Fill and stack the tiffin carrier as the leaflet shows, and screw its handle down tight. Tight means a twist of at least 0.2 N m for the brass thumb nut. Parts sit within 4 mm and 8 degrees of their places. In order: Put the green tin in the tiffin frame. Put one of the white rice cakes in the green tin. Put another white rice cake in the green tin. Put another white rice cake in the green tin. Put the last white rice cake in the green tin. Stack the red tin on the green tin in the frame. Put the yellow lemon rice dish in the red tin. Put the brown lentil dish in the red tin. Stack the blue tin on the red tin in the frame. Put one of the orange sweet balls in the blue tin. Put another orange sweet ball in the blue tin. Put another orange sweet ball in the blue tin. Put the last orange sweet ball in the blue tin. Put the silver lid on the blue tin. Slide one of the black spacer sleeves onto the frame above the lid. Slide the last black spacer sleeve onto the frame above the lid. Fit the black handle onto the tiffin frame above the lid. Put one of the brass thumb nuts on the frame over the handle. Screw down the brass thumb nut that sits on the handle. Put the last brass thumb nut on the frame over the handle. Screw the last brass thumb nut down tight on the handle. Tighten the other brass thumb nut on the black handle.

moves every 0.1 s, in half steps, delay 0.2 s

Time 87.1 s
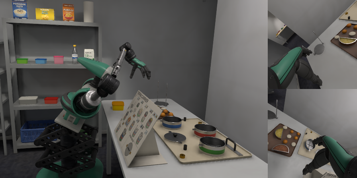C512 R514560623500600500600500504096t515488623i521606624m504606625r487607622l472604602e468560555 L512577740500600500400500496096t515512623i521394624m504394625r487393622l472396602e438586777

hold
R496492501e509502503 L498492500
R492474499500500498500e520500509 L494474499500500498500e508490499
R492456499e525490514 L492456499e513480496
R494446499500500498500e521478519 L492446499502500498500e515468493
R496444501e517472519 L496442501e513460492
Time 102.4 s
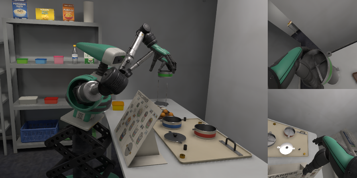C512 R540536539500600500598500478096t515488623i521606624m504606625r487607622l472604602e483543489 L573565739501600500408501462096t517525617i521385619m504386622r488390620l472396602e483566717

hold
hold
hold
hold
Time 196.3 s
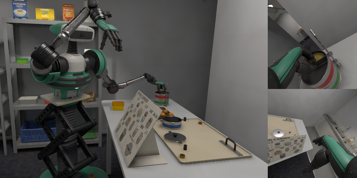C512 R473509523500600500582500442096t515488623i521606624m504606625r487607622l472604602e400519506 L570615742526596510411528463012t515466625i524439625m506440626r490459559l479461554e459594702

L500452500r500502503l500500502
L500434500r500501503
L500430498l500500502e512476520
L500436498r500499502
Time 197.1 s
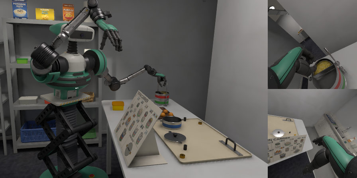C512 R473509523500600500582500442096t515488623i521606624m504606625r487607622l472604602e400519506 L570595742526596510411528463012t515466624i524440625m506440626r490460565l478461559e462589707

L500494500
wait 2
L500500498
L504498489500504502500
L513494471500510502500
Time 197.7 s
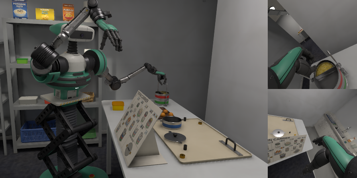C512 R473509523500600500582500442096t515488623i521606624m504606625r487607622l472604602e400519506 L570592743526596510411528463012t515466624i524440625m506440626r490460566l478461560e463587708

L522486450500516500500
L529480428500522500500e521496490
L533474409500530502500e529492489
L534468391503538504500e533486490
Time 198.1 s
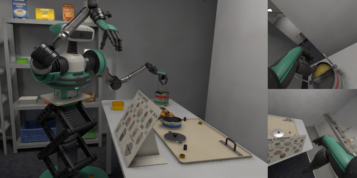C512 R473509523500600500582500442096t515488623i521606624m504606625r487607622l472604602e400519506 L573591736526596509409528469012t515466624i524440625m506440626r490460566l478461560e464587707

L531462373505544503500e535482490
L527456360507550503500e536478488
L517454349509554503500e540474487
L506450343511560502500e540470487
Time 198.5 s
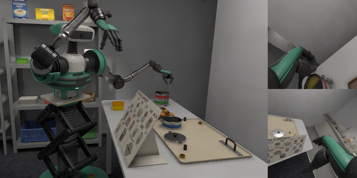C512 R473509523500600500582500442096t515488623i521606624m504606625r487607622l472604602e400519506 L581583709526597504403526499012t515466624i524440625m506440626r490460566l478461560e473583704

L493448339513564504500e542466487
L477450342517568503500
L461454350521572505500
L447460363523572504500
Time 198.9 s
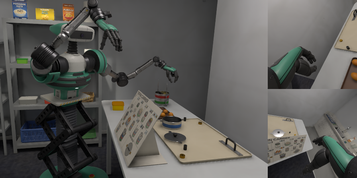C512 R473509523500600500582500442096t515488623i521606624m504606625r487607622l472604602e400519506 L582574680524597502410522538012t515466624i524440625m506440626r490460566l478461560e480577703

L435468377525572506500e531450493
L426478395528574508500e524446500
L419484418530574507500e521446503
L419494441530572509500e515450504
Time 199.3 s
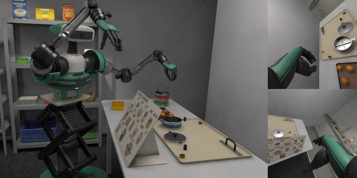C512 R473509523500600500582500442096t515488623i521606624m504606625r487607622l472604602e400519506 L569565647524597509447505585012t515466624i524440625m506440626r490460566l478461560e489564701

L422500460530572509500e511450506
L425502478528572510500e506450509
L430508493524570512500e504452510
L434508507521566515500e498456512
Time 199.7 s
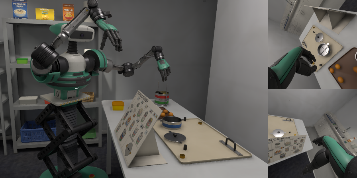C512 R473509523500600500582500442096t515488623i521606624m504606625r487607622l472604602e400519506 L554564637526595517491484598012t515466624i524440625m506440626r490460566l478461560e491556702

L438510518517562517500e496460513
L441508524513558518500e490468516
L444508528508554521500e490470516
L448508529504550522500e487474518
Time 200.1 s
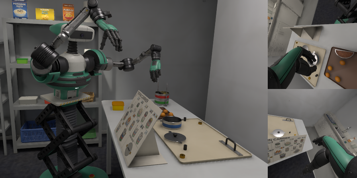C512 R473509523500600500582500442096t515488623i521606624m504606625r487607622l472604602e400519506 L540566637527594520540470587012t515466624i524440625m506440626r490460566l478461560e491547704

L451508533500544522500e489480516
L454506530498540523500e485484519
L456506528496536523500e488490514
L460504525491532522500e489492516
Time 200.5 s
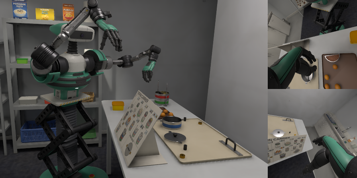C512 R473509523500600500582500442096t515488623i521606624m504606625r487607622l472604602e400519506 L529568643521597515572475564012t515466624i524440625m506440626r490460566l478461560e488541708

L465504522491528520500e487496516
L471502519491522518500e488498512
L476502516492518515500e491500510
L480502513492514512500e491498508
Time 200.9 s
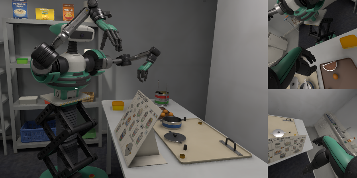C512 R473509523500600500582500443096t515488623i521606624m504606625r487607622l472604602e400519506 L519569649507600506589491544012t515466624i524440625m506440626r490460566l478461560e484539712

L485500509493510507500
L490500504497506505500
hold
hold
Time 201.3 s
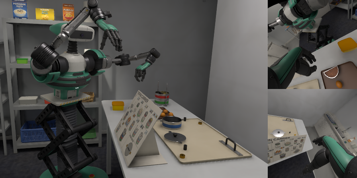C512 R473509523500600500582500443096t515488623i521606624m504606625r487607622l472604602e400519506 L515569651501600500593499536012t515466624i524440625m506440626r490460566l478461560e483539714

L500504500t500501500i500499500m500499500
L500526502t500503500i500497500m500497500
L498554502
L500582500500500502500
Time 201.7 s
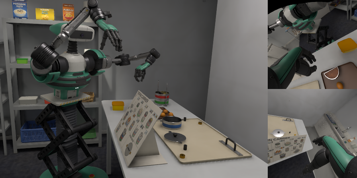C512 R473509523500600500582500442096t515488623i521606624m504606625r487607622l472604602e400519506 L515570651500600500594500535012t515467624i524440625m506439626r490460566l478461560e483539714

L500600500
L500610500
L498612500
L498604500
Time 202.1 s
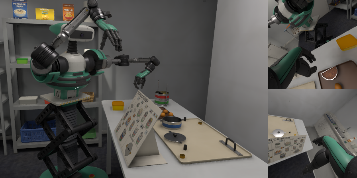C512 R473509523500600500582500442096t515488623i521606624m504606625r487607622l472604602e400519506 L514589651498600500594501535017t515469624i524437625m506437626r490460566l478461560e481541715

L500592500
L500576500
L500562500
L500546500
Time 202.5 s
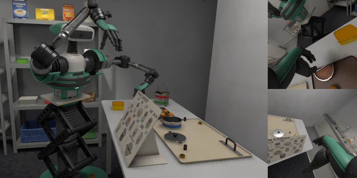C512 R473509523500600500582500442096t515488623i521606624m504606625r487607622l472604602e400519506 L514611651498600500594501535017t515469624i524437625m506437626r490460566l478461560e483544713

L500534500
L498518502
L500504500
L500498500498500500500
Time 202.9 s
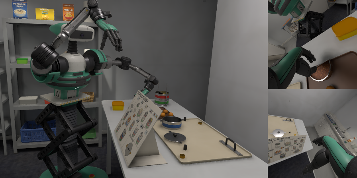C512 R473509523500600500582500442096t515488623i521606624m504606625r487607622l472604602e400519506 L514620651498600500594501535017t515469624i524437625m506437626r490460566l478461560e484545712

hold
hold
L500516500
L500534500
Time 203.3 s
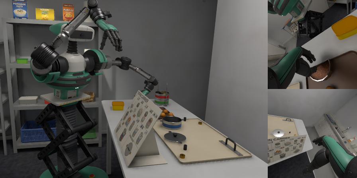C512 R473509523500600500582500442096t515488623i521606624m504606625r487607622l472604602e400519506 L514620651498600499594502535017t515469624i524437625m506437626r490460566l478461560e484545712

L500536500
L500526500t500498500i500503500m500503500
L500516500t500496500i500505500m500506500
L498510498t500496500i500505500
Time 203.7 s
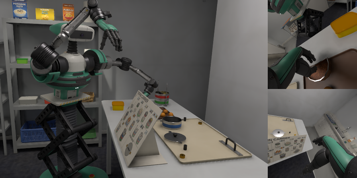C512 R473509523500600500582500442096t515488623i521606624m504606625r487607622l472604602e400519506 L514626651498600499594502535017t515469624i524437625m506437626r490460566l478461560e485547711

Lt500496500i500505500m500506500
Lt500496500i500505500m500506500
Li500505500m500506500
Lt500496500i500505499
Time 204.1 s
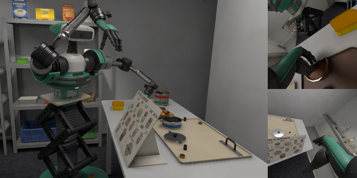C512 R473509523500600500582500442096t515488623i521606624m504606625r487607622l472604602e400519506 L514628651498600499594502535006t515464624i524443626m506444626r490460566l478461560e486548710

Lt500496500i500504500m500501499
Lt500497499i499502499m500504498
Lt501491497i498505498m499507497r500499498l501500498
Lt502485494i497508496m499510495r500500497
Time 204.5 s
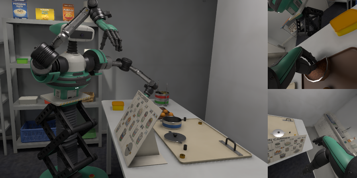C512 R473509523500600500582500442096t515488623i521606624m504606625r487607622l472604602e400519506 L514628651498600499594502535000t515462625i524447626m507447626r490460566l478461560e486548710

Lt502484493r500500497l501499497
Lt502483493i498508497m499509495r500500497
Lr500500497l501500498
Lr500500497l500500498
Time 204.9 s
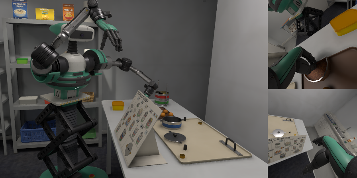C512 R473509523500600500582500442096t515488623i521606624m504606625r487607622l472604602e400519506 L514628651498600499594502535000t515461624i523448625m507448625r490460563l479460557e486548710

Lr500500497l500500498
L500494500
L500470502r500499497l500499498
L503442504
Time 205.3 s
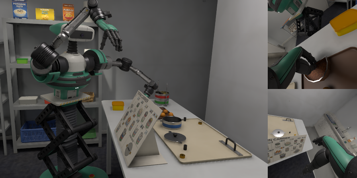C512 R473509523500600500582500442096t515488623i521606624m504606625r487607622l472604602e400519506 L514628651498600499594502535000t515461624i523448625m507448625r490460560l479460554e486548710

L506424511
L511422518m499509496r499499499l500499498
L514436526
L517452530500498500500
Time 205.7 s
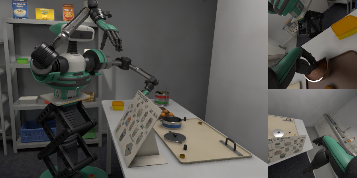C512 R473509523500600500582500442096t515488623i521606624m504606625r487607622l472604602e400519506 L515618652499600499594502535000t515461624i523448625m507449625r491459557l479459552e484545713

L517468530502478500500t501483494i499508497r500499499
L516478526502458500500
L517482530502446500500
L518482535502440498500
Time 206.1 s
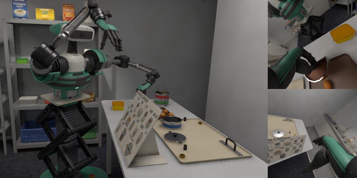C512 R473509523500600500582500443096t515488623i521606624m504606625r487607622l472604602e400519506 L519607658499600499591501541000t515462624i523448625m507449626r490458556l478458551e480542716

L524480545502440498500e457486532
L531480552500440498500
L534480557500440498500
L534480559502440500500
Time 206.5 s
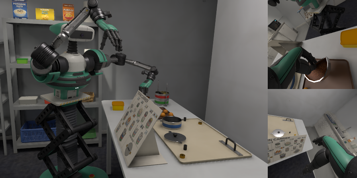C512 R473509523500600500582500443096t515488623i521606624m504606625r487607622l472604602e400519506 L523604666499600501566500575000t515462624i524449625m507449626r490458556l478458551e472538722

L534478559502440500500
L534478559502440500500
L534478559502440500500
L536478559502442500500
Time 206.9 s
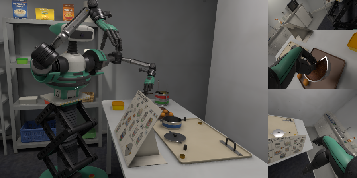C512 R473509523500600500582500442096t515488623i521606624m504606625r487607622l472604602e400519506 L532599680499600501522499598000t515462624i524449625m507449626r490458556l478458551e462534727

L536478559502442500500
L534480557502440500500
L534480559504440499500
L534478559504440499500
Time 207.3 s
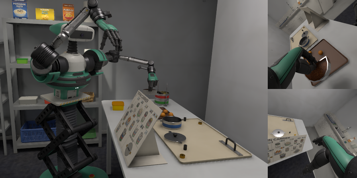C512 R473509523500600500582500442096t515488623i521606624m504606625r487607622l472604602e400519506 L539595691498600501483499599000t515462624i524449625m507449626r490458556l478458551e458532728

L534478557502440500500
L534478559502440500500
L536478559502440500500
L536478559502440500500t502482493i498506498r500499500
